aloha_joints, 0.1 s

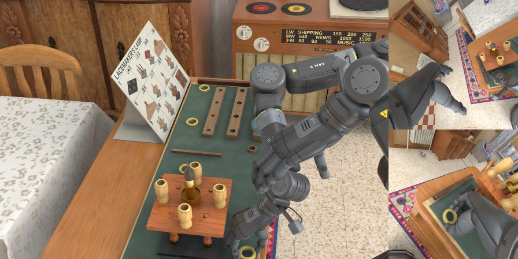R joints 84 2 -109 94 43 -74 100, 433 104 36, 0 0 -100, 99 12 0, 39, tips 15 19 124, 24 73 125, 6 73 125, -10 42 57, -22 41 51. L joints 115 58 -67 116 90 -104 57, 380 246 432, 0 0 -100, -100 0 0, 96, tips 15 12 123, 21 -106 124, 4 -106 125, -13 -107 122, -28 -104 102. Torso joints 363. Base. Camera 545 818 994, 0 -79 -61, -100 4 -6
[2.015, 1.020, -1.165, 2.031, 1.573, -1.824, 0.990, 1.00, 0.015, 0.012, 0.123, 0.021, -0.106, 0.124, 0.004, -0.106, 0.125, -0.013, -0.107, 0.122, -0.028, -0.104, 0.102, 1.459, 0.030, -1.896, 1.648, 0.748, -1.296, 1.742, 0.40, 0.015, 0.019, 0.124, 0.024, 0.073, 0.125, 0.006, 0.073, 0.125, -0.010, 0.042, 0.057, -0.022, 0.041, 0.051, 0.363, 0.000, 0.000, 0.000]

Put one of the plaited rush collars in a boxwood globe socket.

[2.014, 1.020, -1.165, 2.033, 1.573, -1.823, 0.991, 1.00, 0.015, 0.012, 0.123, 0.021, -0.106, 0.124, 0.004, -0.106, 0.125, -0.013, -0.107, 0.122, -0.028, -0.104, 0.102, 1.483, 0.036, -1.878, 1.705, 0.766, -1.339, 1.761, 0.25, 0.015, 0.027, 0.123, 0.024, 0.069, 0.125, 0.006, 0.070, 0.124, -0.010, 0.042, 0.057, -0.021, 0.041, 0.052, 0.363, 0.000, 0.000, 0.000]
